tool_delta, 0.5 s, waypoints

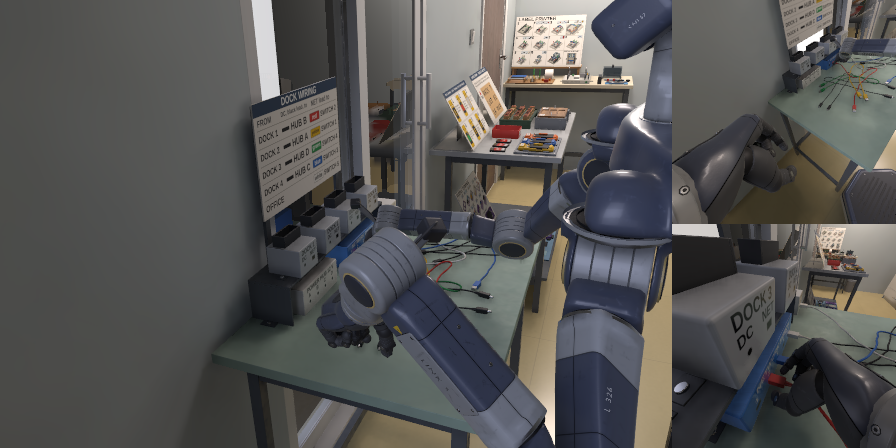R 46 681 1442, -48 83 29, 44 -6 89, 15, tips 14 26 124, 15 68 125, 6 43 73, -10 41 65, -22 40 58. L 29 441 638, 29 93 24, 64 0 -77, 14, tips 15 -26 124, 16 -68 126, 6 -43 74, -10 -41 66, -21 -39 59. Base. Camera 714, -2 38 92, 100 6 0

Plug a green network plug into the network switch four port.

R495499462501500499499t500500500i500500500m500500501r500499501l501499502 L500500500t500500500i500500500m500500500r500500500l500500500 B500500500
